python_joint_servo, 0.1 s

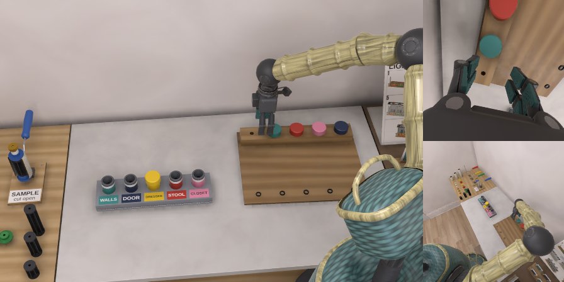R joints 136 31 22 97 -46 -55 -30, 782 -307 115, 0 1 -100, -84 54 1, 66. Torso joints 550. Base. Camera -207 633 1551, 54 -39 -75, -59 -81 0
arm.servo_j([2.376, 0.535, 0.386, 1.688, -0.811, -0.957, -0.525])
arm.gripper.move(0.066)
torso.move(0.550)
base.move(0.000, 0.000, 0.000)

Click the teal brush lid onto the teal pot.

arm.servo_j([2.385, 0.572, 0.358, 1.686, -0.830, -0.962, -0.558])
